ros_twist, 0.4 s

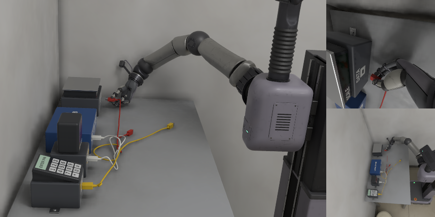R 546 -437 43, 65 75 -8, 2 -12 -99, 5, tips 12 30 105, 20 48 105, 6 48 106, -8 36 47. Base. Camera 495 1254 649, -8 -93 -35, -100 6 6

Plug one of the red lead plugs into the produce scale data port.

twist: {linear: {x: 0.035, y: -0.001, z: -0.009}, angular: {x: 0.14, y: -0.02, z: -0.03}}
gripper: {position: 0.000}
thumb: {thumb_x: 0.000, thumb_y: 0.000, thumb_z: 0.000}
index: {index_x: 0.000, index_y: 0.000, index_z: 0.000}
middle: {middle_x: 0.000, middle_y: 0.000, middle_z: 0.000}
ring: {ring_x: 0.000, ring_y: 0.000, ring_z: 0.000}
cmd_vel: {linear: {x: 0.000, y: 0.000}, angular: {z: 0.000}}
